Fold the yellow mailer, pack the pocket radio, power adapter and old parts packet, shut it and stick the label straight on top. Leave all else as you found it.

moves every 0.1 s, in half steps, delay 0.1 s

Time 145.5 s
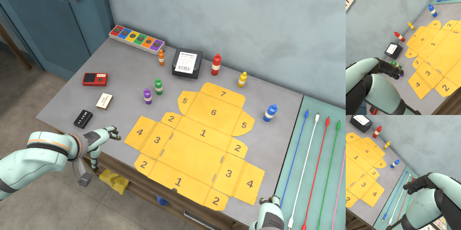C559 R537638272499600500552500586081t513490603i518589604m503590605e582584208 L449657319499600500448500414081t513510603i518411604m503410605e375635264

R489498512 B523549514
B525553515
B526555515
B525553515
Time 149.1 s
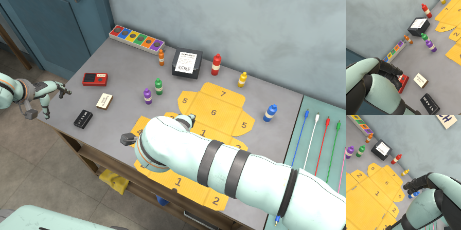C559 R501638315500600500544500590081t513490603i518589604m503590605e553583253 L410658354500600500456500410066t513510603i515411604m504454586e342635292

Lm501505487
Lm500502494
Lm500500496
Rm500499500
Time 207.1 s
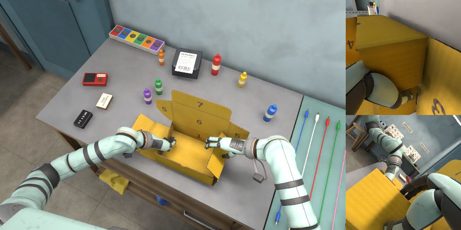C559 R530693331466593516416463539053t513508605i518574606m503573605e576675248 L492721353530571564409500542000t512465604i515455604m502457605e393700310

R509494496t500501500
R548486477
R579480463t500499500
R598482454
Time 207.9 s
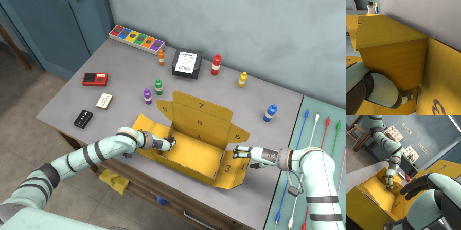C559 R560690317466592517416462539055t513506604i518574606m503573605e587670231 L492721353529571564409500542000t512465604i515455604m502457605e393700310

R570526467t500499500
R531514484500500502500
R505502497
hold
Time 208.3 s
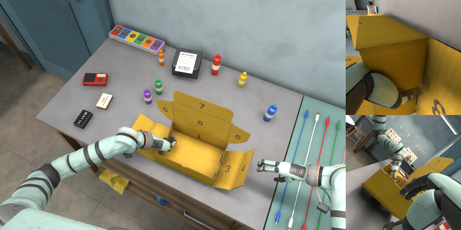C559 R572694311463591518418459539056t512505605i518574606m503573605e587671228 L492721353529571564409500542000t512465604i515455604m502457605e393700310

hold
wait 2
R497498503
hold
R497498503
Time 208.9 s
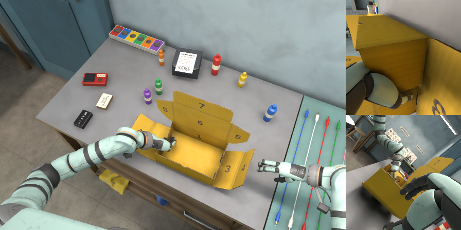C559 R572694311463591518418459539056t512505605i518574606m503573605e587671228 L492721353529571564409500542000t512465604i515455604m502457605e393700310

hold
hold
L497512503506500499500
R496502501 L497512503509500502500
R498520500503498505500 L499512502509502502500
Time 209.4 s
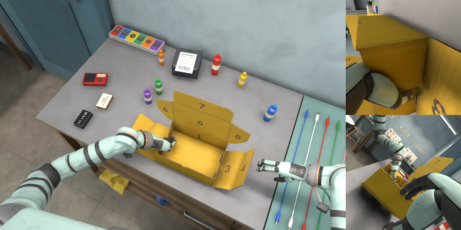C559 R572695311463591518418459539056t512505605i518574606m503573605e587671228 L492721353528571565409498542000t512465604i515455604m502457605e393700310

R496540501504498509500 L499512502509502502500
R486548508504500507500
R471544514501500504500 L497512503506500499500
R454526520500500502500
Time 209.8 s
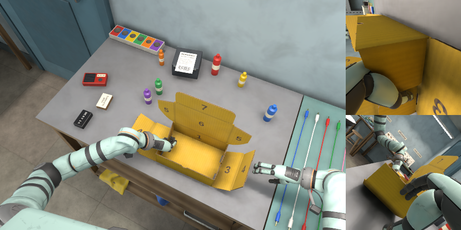C559 R569704313457588520420453537056t512505605i518574606m503573605e584677230 L492721353526571565410495542000t512465604i515455604m502457605e394699311

R443504527
R437490529
R435482529
R434484532501500504500
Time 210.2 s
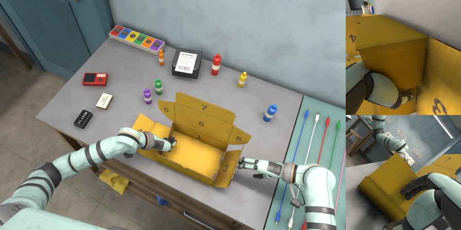C559 R556704319458588520420453537056t512505605i518574606m503573605e581680233 L492721353526571565409495542000t512465604i515455604m502457605e394699311

R432490532504500507500m500501501
R435498529504500509500e480518520
R441506528505500511500e478522518
R450514523505500511500e473526517
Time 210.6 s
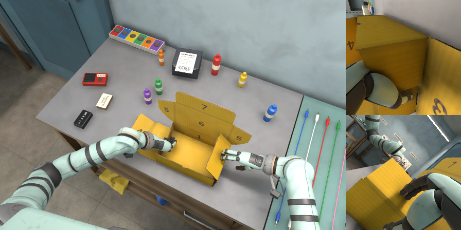C559 R542703325451584523423446535055t512505605i518573606m503573605e576684238 L492721353526571565410495542000t512465604i515455604m502457605e394700311

R459520519504500509500m500501500e474524513
R469516514
R478512510m500501500
R487506505
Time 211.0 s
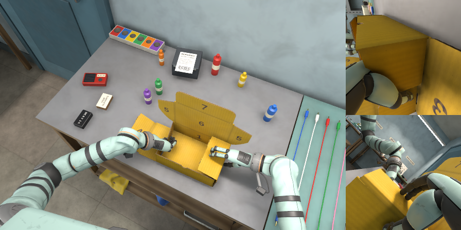C559 R535707328448582524426442534057t512504604i518574606m503574605e572688240 L492721353526571565409495542000t512465604i515455604m502457605e394700311

hold
Ri500501500
Rt501507501i500498500m500498500
R496502501t501509501i500497500m500497500
R496506501500502494500
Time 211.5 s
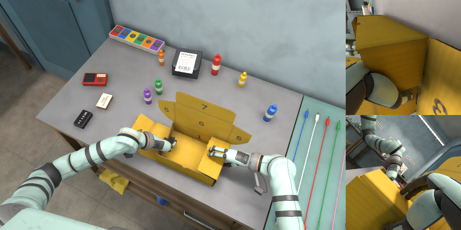C559 R535707328448582524426443534058t512503604i518573606m503574605e572688240 L492721353526571565410495542000t512465604i515455604m502457605e394700311

R494512501500504485500
R492518502501506479500t500507500
R492522502502508475500i500497500
R494520500503508472500
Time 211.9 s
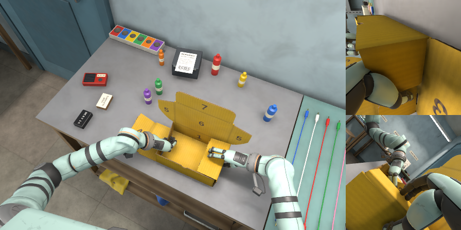C559 R535710328459587527421452537053t513506605i518572606m503572605e574687239 L492721353526571565410495542000t512465604i515455604m502457605e394700311

R496518499505508472500
R496516499508508473500t501506500i500496500m500497500
R497514497509506473500t501506500
R501512496509506473500i500495500m500497500
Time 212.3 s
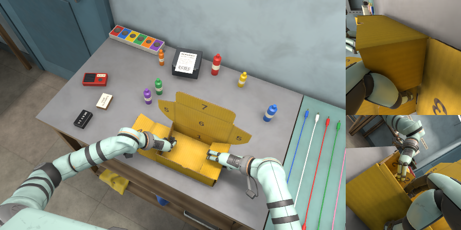C559 R535714328479592533415467540048t512509605i518570606m503570605e575687235 L492721353526571565409495542000t512465604i515455604m502457605e394700311

R501510498508506475500t500506499i500495499m500497499
R501508498509504477500t500506499m500496499
R501510496509504477500t500505499i500495499
R503510495508504475500t500504500i500495500m500496500
